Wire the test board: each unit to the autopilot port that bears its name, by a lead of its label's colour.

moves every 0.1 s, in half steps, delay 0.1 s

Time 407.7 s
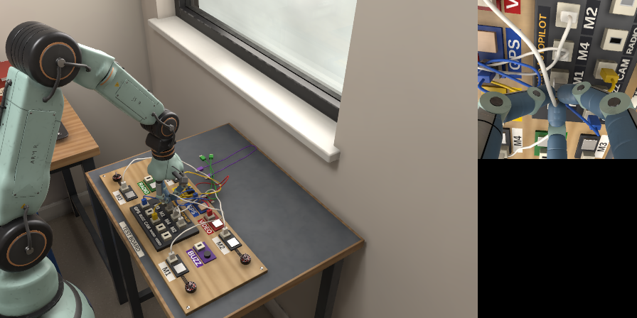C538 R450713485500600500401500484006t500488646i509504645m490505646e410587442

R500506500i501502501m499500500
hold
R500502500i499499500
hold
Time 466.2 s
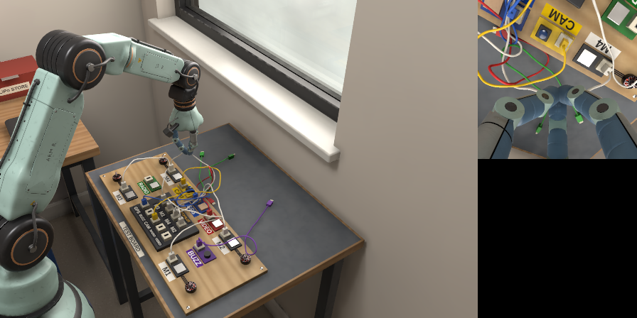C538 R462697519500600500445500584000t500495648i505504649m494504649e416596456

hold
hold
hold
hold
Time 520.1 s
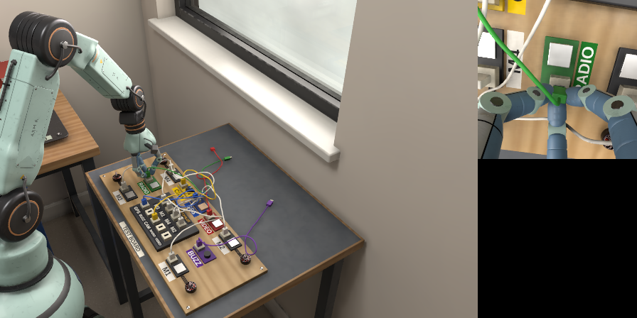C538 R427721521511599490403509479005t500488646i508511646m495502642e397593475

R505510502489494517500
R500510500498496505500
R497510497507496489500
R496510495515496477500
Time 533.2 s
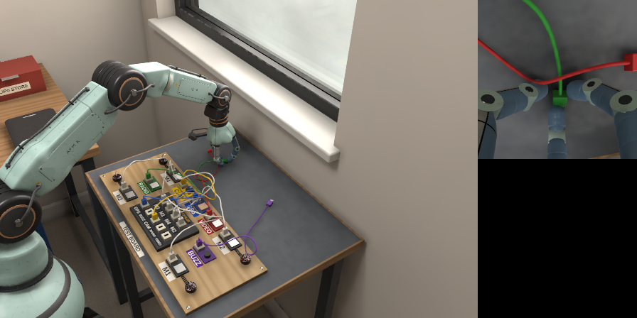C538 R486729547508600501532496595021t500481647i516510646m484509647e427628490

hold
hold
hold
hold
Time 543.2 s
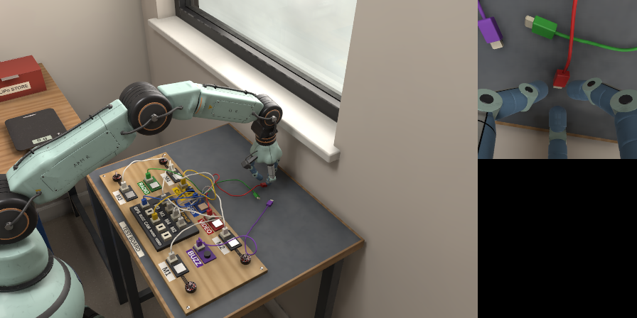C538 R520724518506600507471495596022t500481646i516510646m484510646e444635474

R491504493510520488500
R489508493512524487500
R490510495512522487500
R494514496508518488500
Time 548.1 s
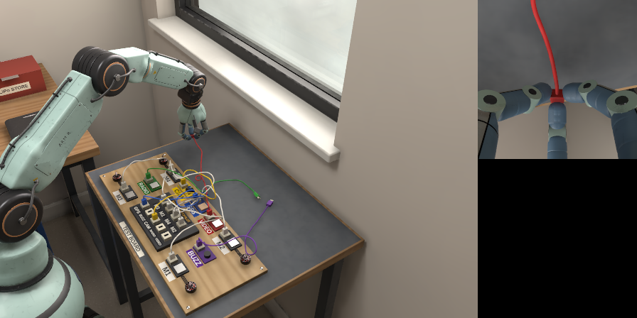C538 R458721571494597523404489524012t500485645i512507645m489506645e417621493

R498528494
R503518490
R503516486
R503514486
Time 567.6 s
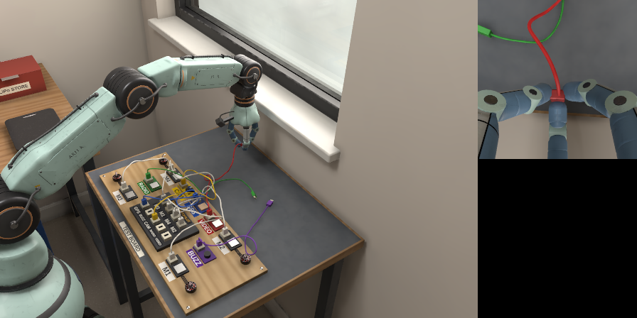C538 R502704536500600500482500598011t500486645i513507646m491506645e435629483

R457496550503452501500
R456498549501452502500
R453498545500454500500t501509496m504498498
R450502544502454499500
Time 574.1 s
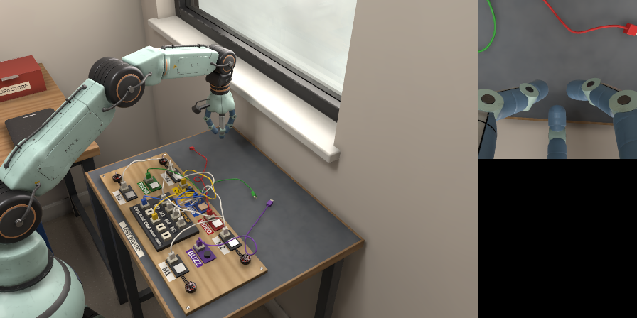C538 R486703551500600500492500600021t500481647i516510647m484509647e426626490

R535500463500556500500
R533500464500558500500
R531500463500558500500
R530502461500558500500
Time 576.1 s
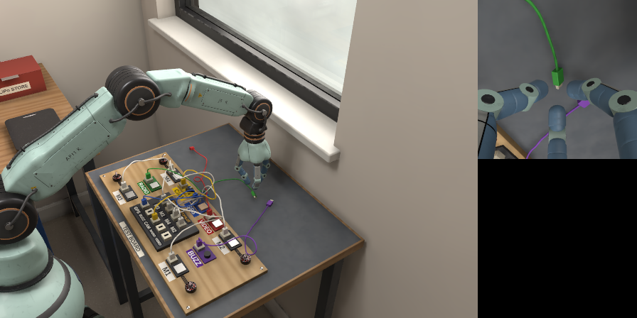C538 R510719506501600492593496464021t500481647i516510647m484509647e439624473

R499518498
hold
R500500500
hold
R501502502500498500500
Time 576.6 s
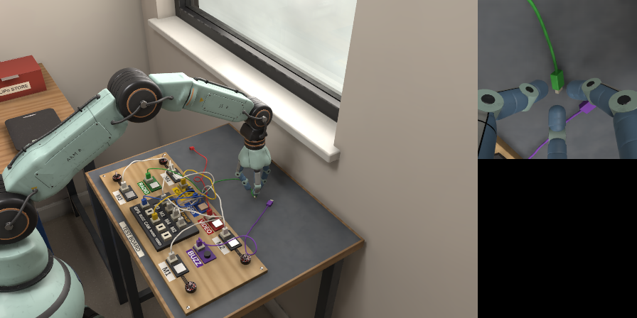C538 R511723505501600492593496465021t500481647i516510647m484509647e440625473

R502510512500488500500
R504518522500480500500
R502518516500484500500
R500514504
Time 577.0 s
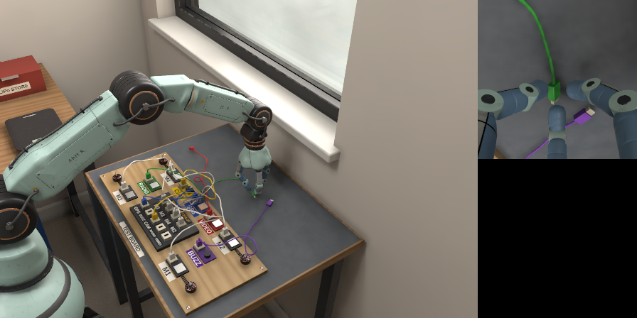C538 R511726509502600492597496475021t500481647i516510647m484509647e441628474

R495508498
R490508497
R490508497m499501501
R490508497
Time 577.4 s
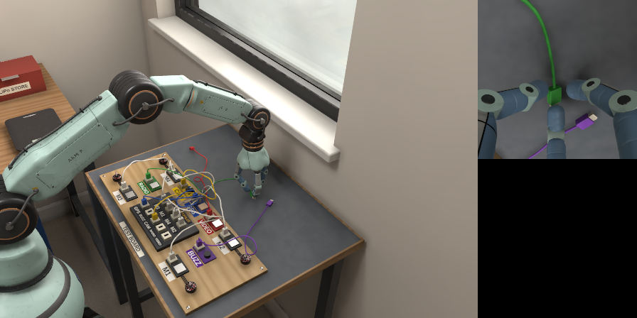C538 R510727508502600492597496475021t500481647i516510647m484508646e440627474

R490506497
R490506497
hold
hold
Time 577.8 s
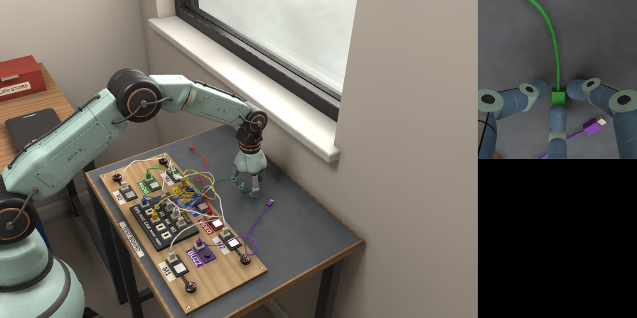C538 R508728508502600492597496475021t500481647i516510647m485509647e439626474

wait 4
Rm499500500
hold
hold
hold
R500502500
hold
R500504496
R502504493
R502504493m498500501
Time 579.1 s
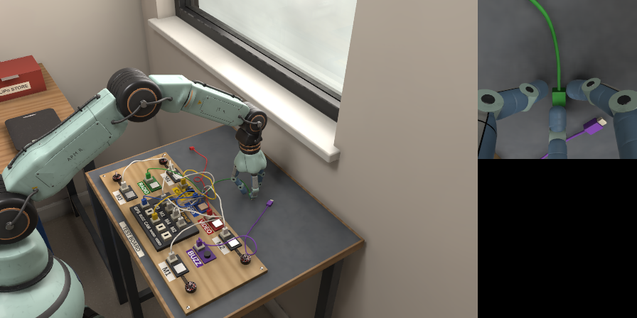C538 R508728507502600492597496475021t500481647i516510647m485509646e439626474

R502506495
R500506500
R499506503
hold
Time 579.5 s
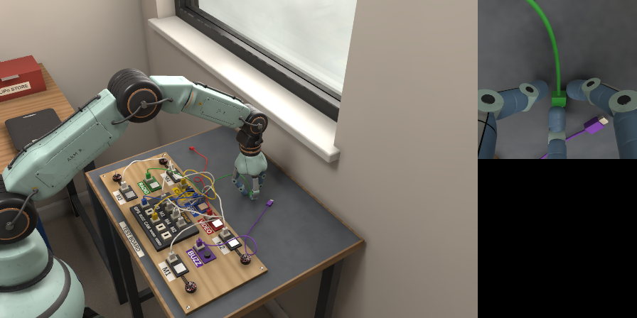C538 R508729506502600492597496475022t500481647i516510647m484509646e440626474

hold
hold
R499506498t500506500i495497500m499501501
hold
R501504497t500506500i495497500
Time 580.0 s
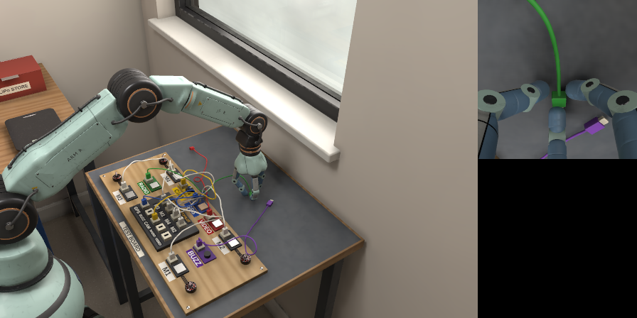C538 R508729506502600492597496475019t500484647i515509647m483509646e440626474

Rt500502499i498498499m501500500
R499494498t500505497i493496496m508496496
R499484498t500509495i488493493m513493494
R500474500t500510495i487492492m512493494
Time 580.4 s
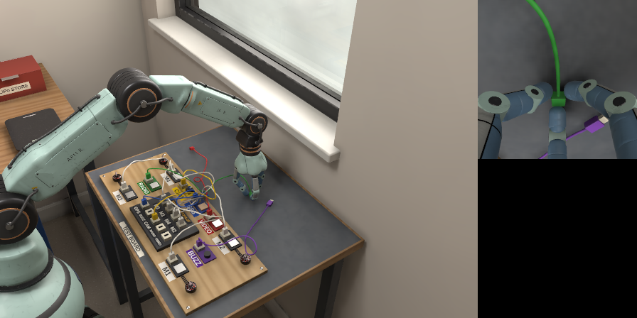C538 R508728506502600492597496475015t500486647i513509647m485508645e440625474

R500472500t500508496i490493494m506496497
R500476500i490492494
R500484500
R500492500t500508496
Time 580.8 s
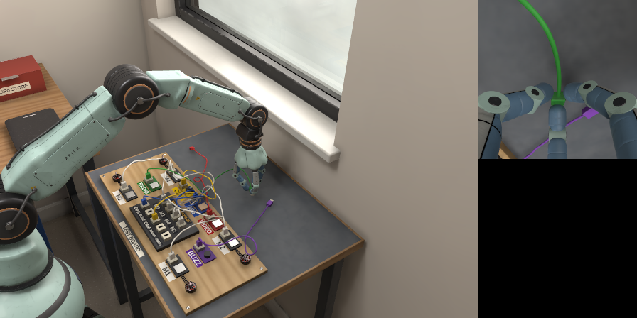C538 R508723506502600492597496475013t500487646i512508646m486508645e438623473

Ri490491494m507496496
Rt500509496
hold
R500498500i489490493m507495496
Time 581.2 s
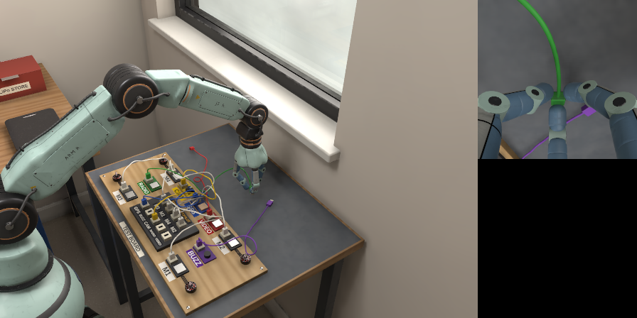C538 R508722506502600492597496475013t500487646i512508646m486508645e438622473

R499486498t500510495
R497470493m508495496
R489446483505496502500
R477426472510492503500
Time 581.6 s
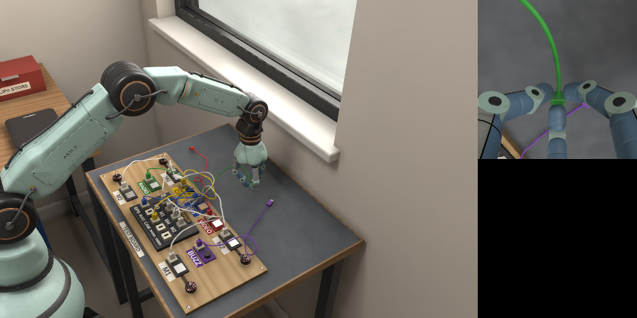C538 R508717505502600493597496475013t500487646i512508646m486508645e437620472

R459424464510490503500i488489493
R442436460510488503500t500511495i488489492m509494495
R429452458510488505500
R418466454510488505500
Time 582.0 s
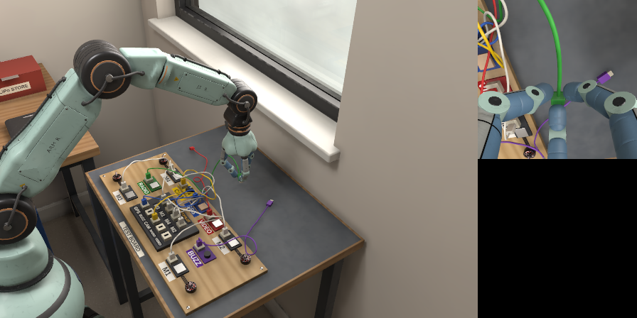C538 R497702497501600501599499483013t500487646i513508647m487508645e427605464

R416478453510490505500
R413484451509490507500
R413492451509488507500
R415500449508488505500
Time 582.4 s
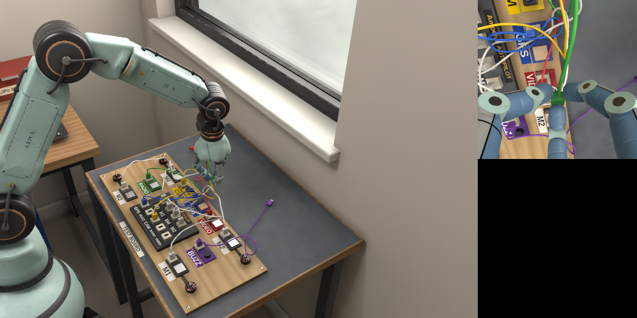C538 R478698486497600509600504492013t500487647i513508647m487508645e413591455

R418508446508488505500
R419514443509488507500i488488492
R424522441509490507500
R428528439509490507500
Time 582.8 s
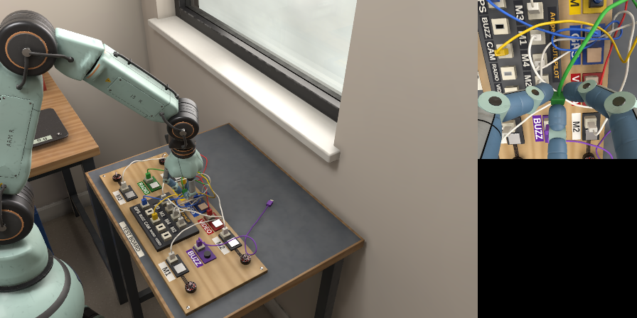C538 R460700474492598516600508501013t500487647i513507647m487508645e401584448

R438530444508490505500
R449528451506492504500
R465520464
R480512480
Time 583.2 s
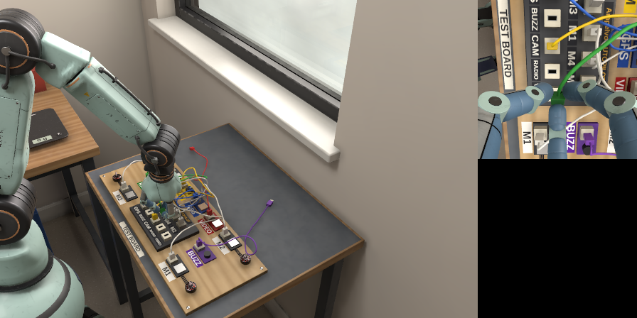C538 R447706463488597521599510508013t500487647i513507647m487508645e396582444

R493506492t501511494m507494496
hold
hold
R500500500
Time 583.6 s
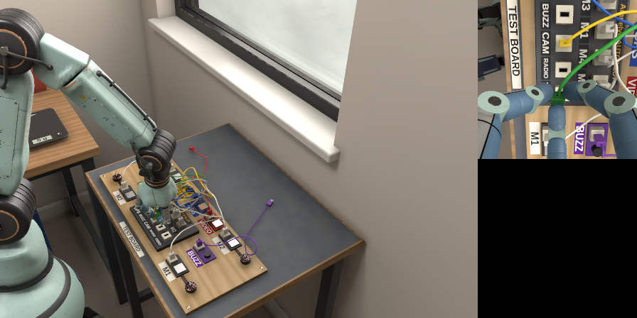C538 R446707461488597521599511508013t500487646i513507647m486507645e396581444

R498502501
R496504508501500502500t501511495i489489493m506496497
R496506517
R493514526
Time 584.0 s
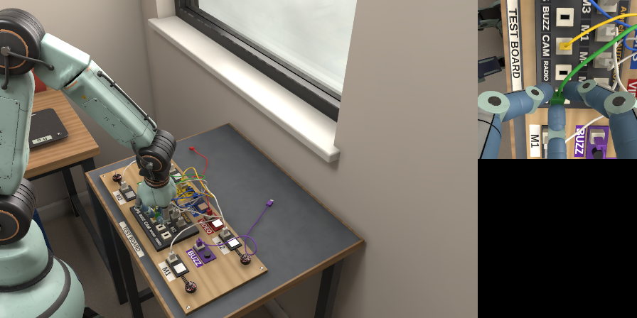C538 R445708462487597521599512508013t500487646i513507647m486507645e396581444

R490522530t501510495i490489493m505497497
R491530527503500501500t501510495
R493534520t501510495
R496532512i491489494
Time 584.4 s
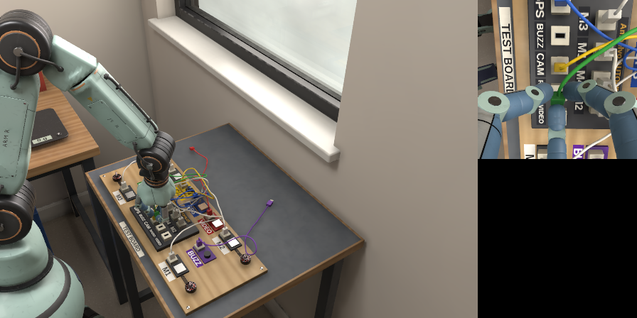C538 R443713468486597522599512508013t500487646i513507647m486507645e399583446

R500524504
R500518500
R500512500
R500508500t501509496m504497498
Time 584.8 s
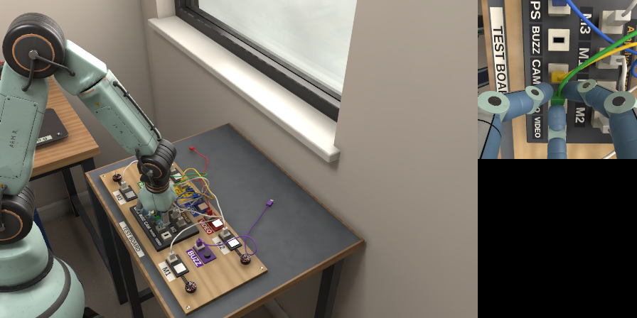C538 R443718469486597522599512508013t500487646i513507647m486507645e404585448

hold
hold
R501500497t501510495i491491494m502498499
R502500495t501509496i492492495m501499500
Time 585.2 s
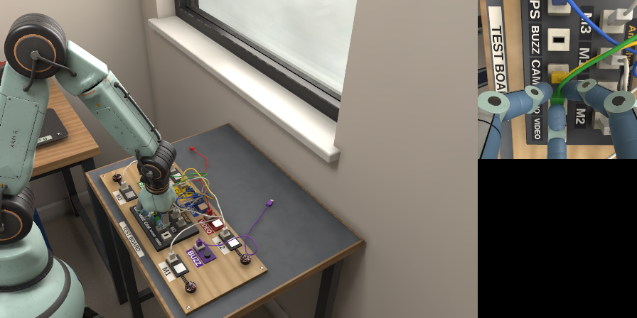C538 R443719469487597522599512508013t500486647i514507647m487507645e405585448

R505502492t501508496i492493495m500499500
R505502492t501507497i493493496
R504500492499498498500t501507497
R504498492497496493500t500506497i492495496m504499498
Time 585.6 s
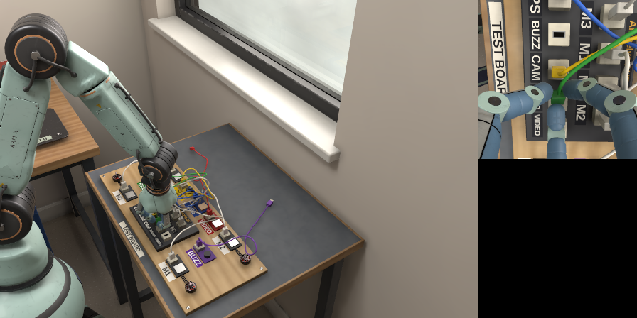C538 R444719468486597522599512508014t500486647i515506647m487506645e405585448

R504498492496498491500
R504498492495498491500i491496496m502500499
R504498492495498491500
R504498492495498491500i492495496
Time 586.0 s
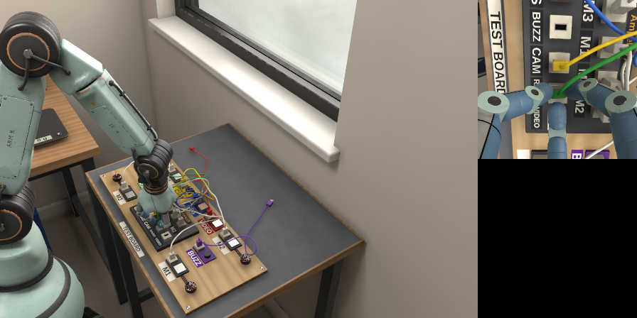C538 R444718466492598519599506510012t500487646i514508647m490506644e402584447

R504498494495498491500
R502498495495496491500t500505498
hold
R502500499499500498500
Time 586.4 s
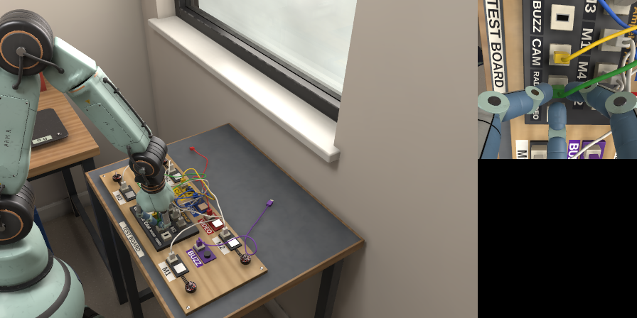C538 R445717465498599516599501512012t500487646i513509647m489506644e399583447

hold
hold
R501502497500502500500i492492496
R501502497498504501500t500506497i492492495m501500499
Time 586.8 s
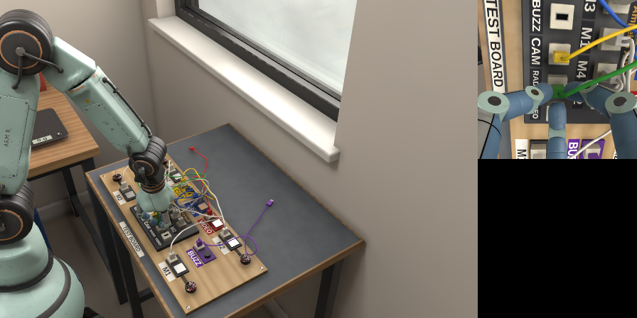C538 R445717465498599516599500511012t500487646i513509647m489506644e399583447

R501502497498504501500m501500500
R501504497500504500500
hold
hold
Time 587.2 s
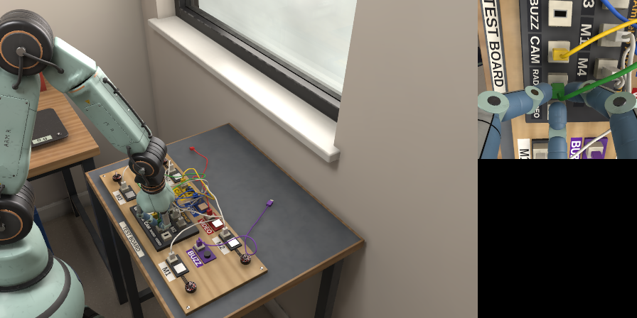C538 R445717464498599515600501508011t500487646i513508646m490506643e399583447

hold
R503502501496502506500t501510495i489489493m505497497
R504502500493504511500t501514493i485486489m509494494
R504504500493502509500t501514493i484485489m509495494
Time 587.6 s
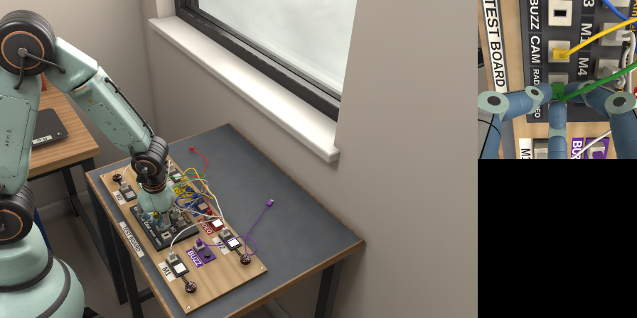C538 R446717464496599514600503507008t500487646i512508646m493504642e400583447

R501508502497496503500t501514493m505497497
R496508501507492491500t501513493m502499499
R493508498512492481500
R494510496507496485500
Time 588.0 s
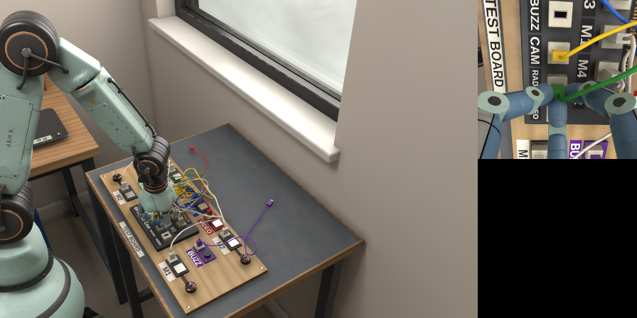C538 R446718465497599515599501511005t500488645i512509646m497502639e401584447

R497510499500496496500
R503510503493496511500
R506510504487496522500t501512494i486483489
R508512504483496528500
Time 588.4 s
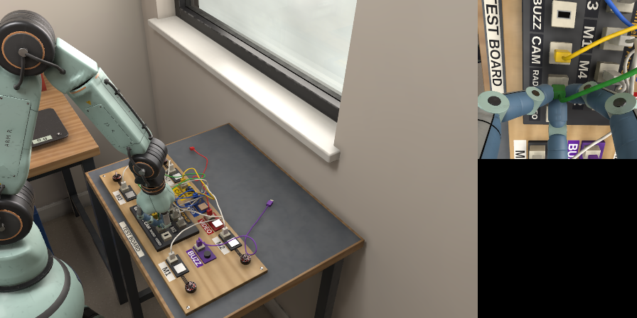C538 R445718465496599514599502513005t500488645i511509646m497502639e400583447

R508512504482496526500
R503512501487498516500
R497512499495500504500
R495512498507500491500
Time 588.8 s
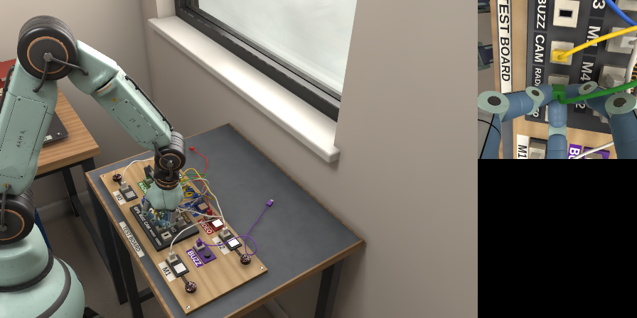C538 R446719465481598504597518514004t500488645i511509646m497502639e408587451

R492512496514500480500i487482490m502500500
R492510495512500481500
R495510498506500487500
R500512500495500504500
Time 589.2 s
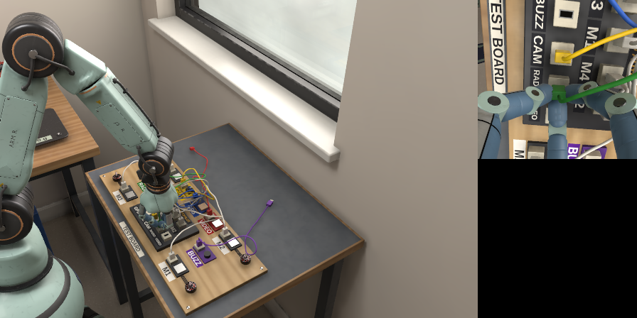C538 R446719465493599512599505515005t500488645i511509646m496502640e404585448

R503510501487498518500
R503510501
R499510498500500500500
Ri488482490m503500498
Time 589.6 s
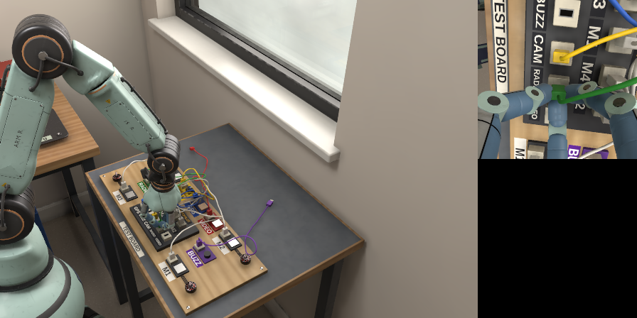C538 R446720465486599508598512515005t500487646i511508646m496502640e406586450

hold
hold
hold
R498504501t500506498i493492496m501500500
R498502501t500499500i499500500m500499500
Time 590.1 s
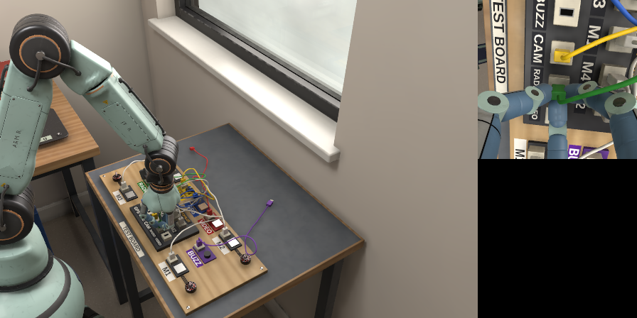C538 R446720465488599509598511515005t500487646i511508646m497502640e406586449

R498502501t500498500i502501500m498501500
R500500500t500497499i503501500m497502500
R501496497
R504492492i502500500m499501500
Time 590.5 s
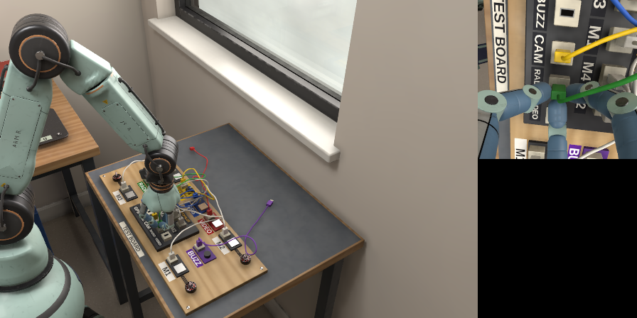C538 R446720465488599509598511515009t500485646i513510646m495503640e406586449

R508482486t500499500
R511472483
R511462483m499501501
R508454488t500498501i501500500m495503504
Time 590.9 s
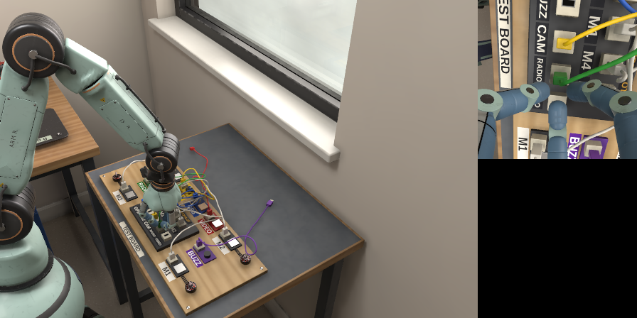C538 R448716462488599509598511515013t500483645i515510646m494504640e403585448

R509440501i502500500m492504505
R511428519500498500500t500498501m492504505
R519432538497482497500m494503503
R527442554495464493500
